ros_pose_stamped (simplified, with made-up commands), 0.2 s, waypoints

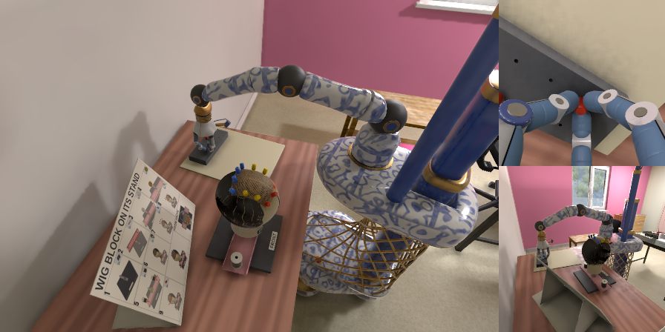R 649 230 56, 0 0 -100, -24 97 0, 7, tips 0 -12 146, 9 5 147, -10 6 146. Base. Camera 48 861 823, 37 -60 -71, -84 -54 2
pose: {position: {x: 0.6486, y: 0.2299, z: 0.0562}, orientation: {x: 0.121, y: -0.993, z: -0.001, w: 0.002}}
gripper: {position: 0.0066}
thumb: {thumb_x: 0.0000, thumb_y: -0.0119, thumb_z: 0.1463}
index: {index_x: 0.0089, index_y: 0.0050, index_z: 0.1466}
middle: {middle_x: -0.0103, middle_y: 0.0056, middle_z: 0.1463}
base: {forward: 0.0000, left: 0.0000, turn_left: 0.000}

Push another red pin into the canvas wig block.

pose: {position: {x: 0.6478, y: 0.2298, z: 0.0728}, orientation: {x: 0.121, y: -0.993, z: -0.001, w: 0.002}}
gripper: {position: 0.0109}
thumb: {thumb_x: 0.0000, thumb_y: 0.0081, thumb_z: 0.1343}
index: {index_x: -0.0161, index_y: -0.0090, index_z: 0.1266}
middle: {middle_x: 0.0147, middle_y: -0.0084, middle_z: 0.1273}
base: {forward: 0.0001, left: -0.0001, turn_left: 0.000}
